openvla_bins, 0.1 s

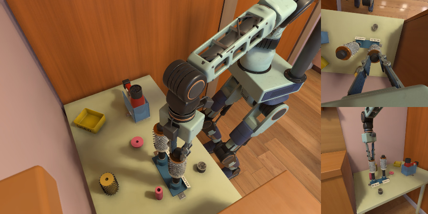R 54 130 641, 2 65 76, 75 49 -44, 28. Camera 1606, -2 -65 -76

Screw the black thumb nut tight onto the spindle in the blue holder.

128 128 128 128 115 113 80
